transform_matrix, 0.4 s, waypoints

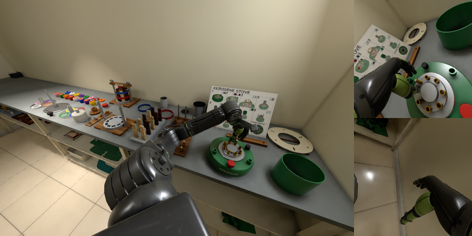R 224 -325 511, -10 -20 -97, 99 7 -12, 96, tips 15 -12 123, 21 106 124, 4 106 125, -13 107 122, -28 104 102. L 533 366 988, 0 1 -100, -100 -5 0, 33, tips 15 -23 124, 24 -71 125, 7 -71 125, -10 -41 60, -21 -40 55. Base. Head 66 35. Camera 56 82 1437, 33 75 -57, 92 -40 0
right matrix: -0.095 0.990 -0.101 0.224 0.977 0.073 -0.200 -0.325 -0.191 -0.118 -0.974 0.511; gripper: 0.096; thumb: 0.015 -0.012 0.123; index: 0.021 0.106 0.124; middle: 0.004 0.106 0.125; ring: -0.013 0.107 0.122; little: -0.028 0.104 0.102
left matrix: 0.045 -0.999 -0.003 0.533 -0.999 -0.045 0.007 0.366 -0.008 0.002 -1.000 0.988; gripper: 0.033; thumb: 0.015 -0.023 0.124; index: 0.024 -0.071 0.125; middle: 0.007 -0.071 0.125; ring: -0.010 -0.041 0.060; little: -0.021 -0.040 0.055
base: 0.000 0.000 0.000
head: 1.157 0.610

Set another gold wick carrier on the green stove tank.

right matrix: -0.094 0.990 -0.100 0.224 0.977 0.073 -0.201 -0.324 -0.191 -0.117 -0.975 0.511
left matrix: 0.045 -0.999 -0.003 0.513 -0.999 -0.045 0.008 0.397 -0.008 0.003 -1.000 1.008; gripper: 0.035; thumb: 0.015 -0.022 0.124; index: 0.023 -0.072 0.125; middle: 0.007 -0.072 0.125; ring: -0.010 -0.041 0.063; little: -0.021 -0.039 0.058
base: 0.001 0.000 0.000
